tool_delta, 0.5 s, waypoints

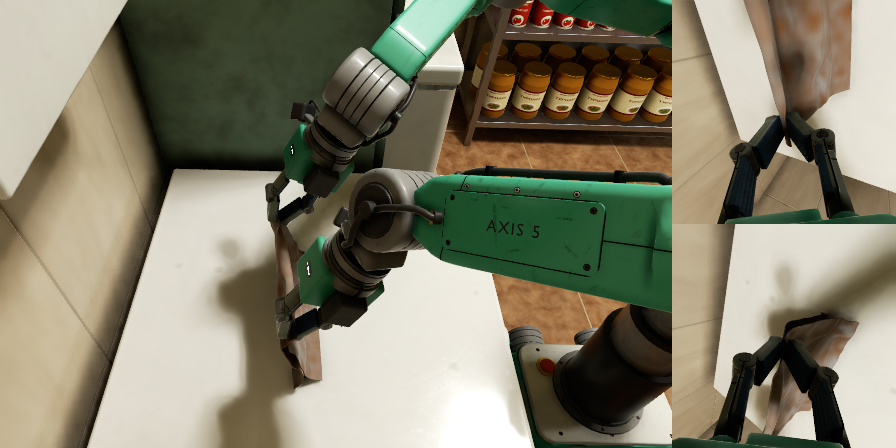R -61 513 459, -49 87 -7, 86 49 11, 4. L -35 513 284, -48 87 -6, 87 49 11, 3. Base. Camera 1491, 3 76 65, 100 -3 0

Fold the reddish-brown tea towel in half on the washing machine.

R500426502530500500502 L500426502530500500497 B500500500
